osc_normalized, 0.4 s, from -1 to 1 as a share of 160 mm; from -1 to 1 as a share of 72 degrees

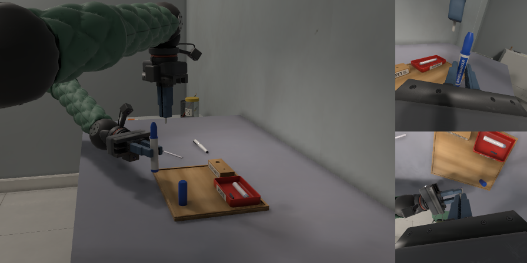R 833 -39 206, 1 -1 -100, 49 -87 1, 4. L 801 -43 111, 49 -87 0, -87 -49 0, 18. Camera 645 -961 411, 27 93 -26, 96 -28 1

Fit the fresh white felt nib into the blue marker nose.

[-0.161, -0.033, 0.060, -0.006, -0.001, 0.000, 0.99, -0.001, -0.002, 0.001, 0.000, 0.000, 0.000, 1.00]
